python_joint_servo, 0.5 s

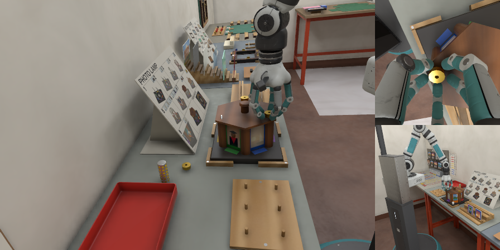R joints 45 19 136 0 26 45, 317 -253 138, 0 0 -100, 0 -100 0, 33, tips 0 -24 147, 24 -8 146, 14 20 147, -14 20 147, -23 -7 147. Torso joints 749. Base. Camera 617 399 502, -8 -87 -48, -98 16 -12
arm.servo_j([0.781, 0.327, 2.367, 0.008, 0.449, 0.787])
arm.gripper.move(0.033)
arm.move_thumb(0.000, -0.024, 0.147)
arm.move_index(0.024, -0.008, 0.146)
arm.move_middle(0.014, 0.020, 0.147)
arm.move_ring(-0.014, 0.020, 0.147)
arm.move_little(-0.023, -0.007, 0.147)
torso.move(0.749)
base.move(0.000, 0.000, 0.000)

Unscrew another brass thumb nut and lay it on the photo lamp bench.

arm.servo_j([0.778, 0.328, 2.366, -0.006, 0.452, 1.859])
arm.move_middle(0.015, 0.020, 0.147)
arm.move_ring(-0.015, 0.021, 0.147)
arm.move_little(-0.023, -0.008, 0.147)
